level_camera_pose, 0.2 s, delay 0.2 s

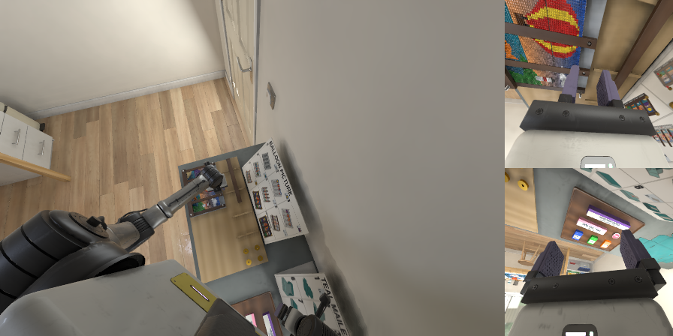R 127 719 -244, -17 98 -13, 79 6 -61, 94. L -169 896 244, 0 100 0, 96 0 29, 32. Base. Camera 1796, 0 93 36, 100 0 0
R532680189483598487579506439094 L458724311500600500596500529032 B500500500

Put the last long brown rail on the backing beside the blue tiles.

L477726313500600500596500529032
